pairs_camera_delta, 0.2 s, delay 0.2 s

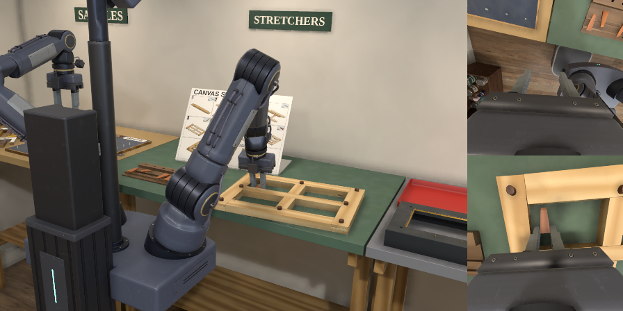R 81 100 1515, 8 85 51, 93 13 -35, 21. L -552 -152 1527, -2 95 30, 92 13 -36, 59. Base. Camera 560, 2 -95 -30

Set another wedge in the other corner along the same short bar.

R: position x=+0 y=-2 z=+2 rotation rx=-0.6 ry=+0.0 rz=-0.6 grip=-3 | L: position x=+0 y=+0 z=+0 | base forward=+0 left=+0 turn_left=+0.0
